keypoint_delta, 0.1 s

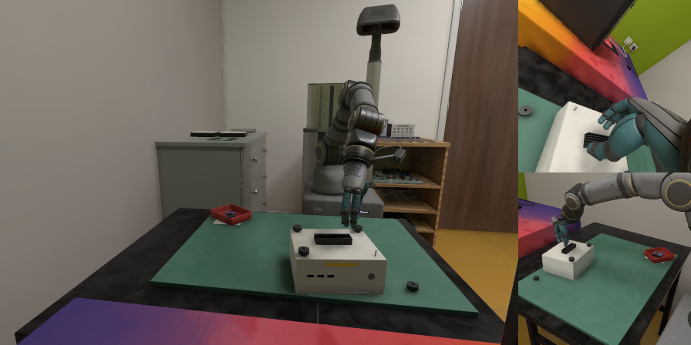R 192 212 536, -1 100 1, -54 0 -84, 32, tips 13 17 105, 20 62 106, 5 61 105. Base. Camera 1010, 0 21 98, 100 0 0

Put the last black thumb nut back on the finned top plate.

R559517467496501508508501492t500500500i500500500m500500500 B500500500
